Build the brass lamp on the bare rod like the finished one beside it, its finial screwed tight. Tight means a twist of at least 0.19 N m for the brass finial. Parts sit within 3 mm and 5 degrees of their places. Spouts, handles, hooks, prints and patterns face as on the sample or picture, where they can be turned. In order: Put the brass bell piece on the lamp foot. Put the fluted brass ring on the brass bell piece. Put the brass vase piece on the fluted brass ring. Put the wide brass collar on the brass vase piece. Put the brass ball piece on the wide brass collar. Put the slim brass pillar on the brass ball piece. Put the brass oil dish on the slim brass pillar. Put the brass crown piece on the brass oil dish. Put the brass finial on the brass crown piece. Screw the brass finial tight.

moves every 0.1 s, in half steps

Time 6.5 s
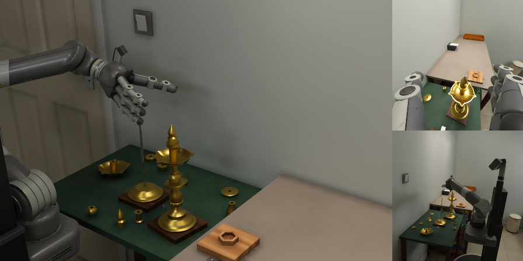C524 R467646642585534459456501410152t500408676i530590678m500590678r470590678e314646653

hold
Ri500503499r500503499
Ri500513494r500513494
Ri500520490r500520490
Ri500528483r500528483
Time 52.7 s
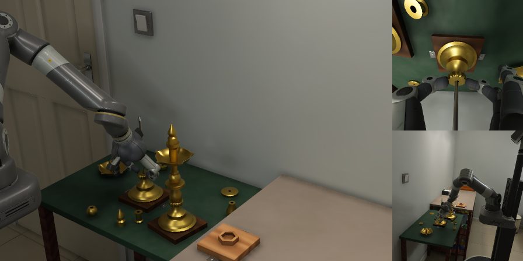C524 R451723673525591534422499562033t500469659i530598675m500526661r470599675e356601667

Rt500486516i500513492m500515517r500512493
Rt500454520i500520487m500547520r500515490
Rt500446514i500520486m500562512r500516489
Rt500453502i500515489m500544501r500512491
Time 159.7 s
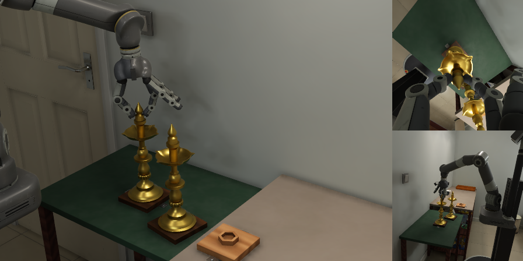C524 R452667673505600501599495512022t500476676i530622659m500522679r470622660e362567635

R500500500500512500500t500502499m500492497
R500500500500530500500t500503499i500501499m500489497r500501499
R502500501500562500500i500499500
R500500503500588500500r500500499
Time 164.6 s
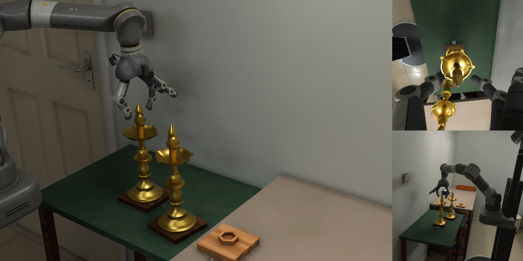C524 R451664673504600503570495571064t500456676i530623658m500543678r470622659e351591659

R498442499500482500500i500501499r500502498
R498432496500478500500i500503497r500503497
R493428492499476502500
R478440476499474502500r500504497
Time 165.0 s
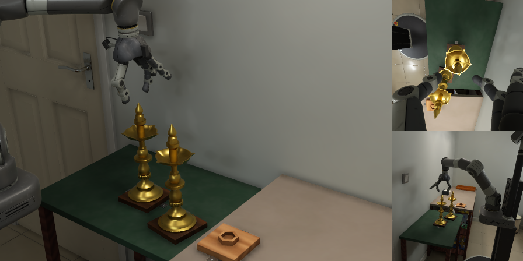C524 R450649671504600504557495582069t500452676i530622659m500545678r470622659e351584653

R461458462500474500500
R454472454500478500500r500502498
R456480458499482502500
R469488468499486502500
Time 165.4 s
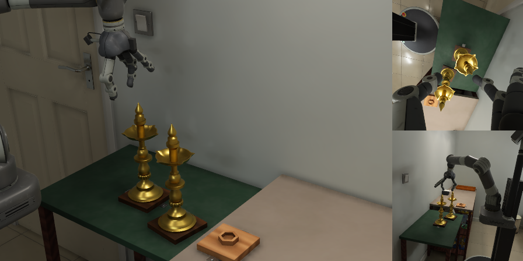C524 R441643662503600505543494590070t500452676i530622659m500545678r470625657e342579646

R483494480499492502500
R491498491
hold
R500500500
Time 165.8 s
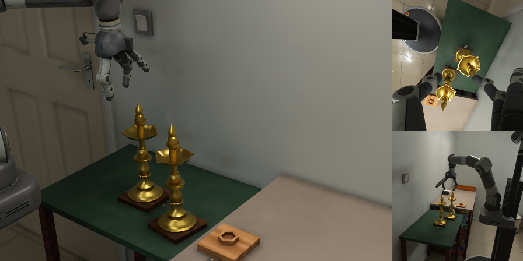C524 R439643660502600504541495591070t500452676i530622659m500545678r470625657e339578645

R500500500500500500500
hold
hold
hold
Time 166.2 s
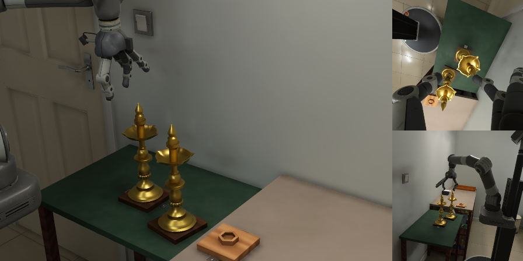C524 R439643660502600505541495591070t500452676i530622659m500545678r470625657e339578645

hold
hold
hold
hold
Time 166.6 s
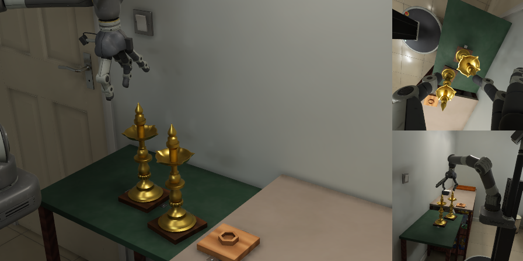C524 R439643660502600505541495591070t500452676i530622659m500545678r470625657e339578645

done
